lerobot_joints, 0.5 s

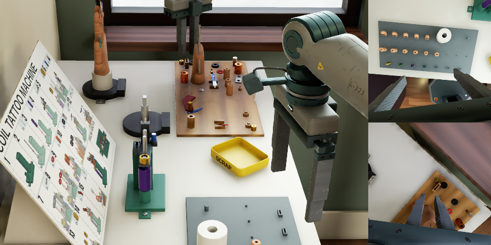R joints 50 80 -65 94 82 -77 84, 490 -612 69, 0 0 -100, -94 -33 0, 25. L joints 73 42 -73 118 81 -101 73, 527 194 178, 0 0 -100, 0 -100 0, 128. Torso joints 754. Base. Camera 914 925 767, -23 -83 -50, -97 25 1
{"right_j1.pos": 50.4, "right_j2.pos": 79.6, "right_j3.pos": -64.7, "right_j4.pos": 93.9, "right_j5.pos": 82.1, "right_j6.pos": -76.6, "right_j7.pos": 84.2, "right_grip.pos": 20, "left_j1.pos": 73.0, "left_j2.pos": 42.1, "left_j3.pos": -72.6, "left_j4.pos": 118.0, "left_j5.pos": 81.4, "left_j6.pos": -100.9, "left_j7.pos": 73.2, "left_grip.pos": 100, "t1.pos": 753.9, "forward.pos": 0.0, "left.pos": 0.0, "turn_left.pos": 0.0}

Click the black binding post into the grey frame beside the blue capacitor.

{"right_j1.pos": 45.9, "right_j2.pos": 83.0, "right_j3.pos": -66.1, "right_j4.pos": 96.5, "right_j5.pos": 82.5, "right_j6.pos": -70.8, "right_j7.pos": 87.2, "right_grip.pos": 20, "left_j1.pos": 73.0, "left_j2.pos": 42.1, "left_j3.pos": -72.6, "left_j4.pos": 117.9, "left_j5.pos": 81.4, "left_j6.pos": -100.9, "left_j7.pos": 73.2, "left_grip.pos": 100, "t1.pos": 753.9, "forward.pos": 0.0, "left.pos": 0.0, "turn_left.pos": 0.0}
